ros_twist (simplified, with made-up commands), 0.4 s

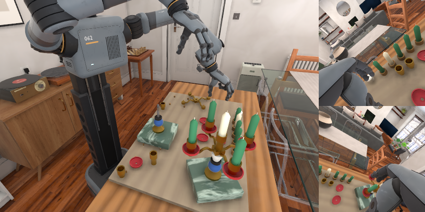R 553 85 405, 0 0 -100, 100 0 0, 96, tips 17 -13 122, 29 106 123, 6 107 125, -18 107 121. L 575 340 141, 1 -1 -100, -96 -29 0, 68, tips 17 -5 124, 27 -89 125, 6 -89 125, -13 -40 67. Base. Camera 869 -441 567, -57 63 -53, 75 67 -1

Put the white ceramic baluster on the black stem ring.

right_twist: {linear: {x: 0.000, y: 0.000, z: 0.000}, angular: {x: 0.00, y: 0.00, z: 0.00}}
right_gripper: {position: 0.096}
right_thumb: {thumb_x: 0.000, thumb_y: 0.000, thumb_z: 0.000}
right_index: {index_x: 0.000, index_y: 0.000, index_z: 0.000}
right_middle: {middle_x: 0.000, middle_y: 0.000, middle_z: 0.000}
right_ring: {ring_x: 0.000, ring_y: 0.000, ring_z: 0.000}
left_twist: {linear: {x: 0.175, y: 0.139, z: -0.060}, angular: {x: 0.02, y: -0.01, z: 0.21}}
left_gripper: {position: 0.068}
left_thumb: {thumb_x: 0.000, thumb_y: 0.000, thumb_z: 0.000}
left_index: {index_x: 0.000, index_y: 0.000, index_z: 0.000}
left_middle: {middle_x: 0.000, middle_y: 0.000, middle_z: 0.000}
left_ring: {ring_x: 0.000, ring_y: 0.000, ring_z: 0.000}
cmd_vel: {linear: {x: 0.000, y: 0.000}, angular: {z: 0.000}}
